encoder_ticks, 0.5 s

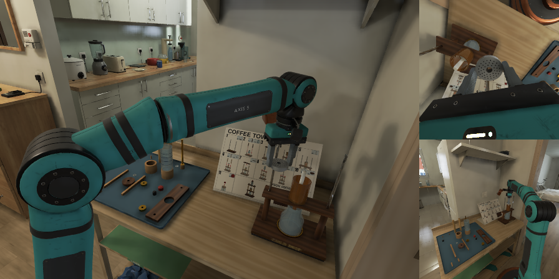R joints 61 5 80 0 95 -71, 375 -560 318, 0 0 -100, -18 98 0, 56. Base. Camera -217 -338 676, 90 -1 -44, 1 -100 4
2741,2106,2953,2053,3132,1238,56,0,0,2048

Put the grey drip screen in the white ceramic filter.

2769,2207,2824,2049,3159,1210,47,0,0,2048
